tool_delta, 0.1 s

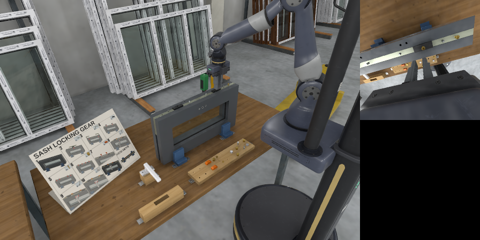R 159 555 1077, 1 100 0, 80 -1 60, 16. Base. Camera 1629, -3 57 82, 100 6 0

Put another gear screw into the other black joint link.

R459474511500500500503 B500500500
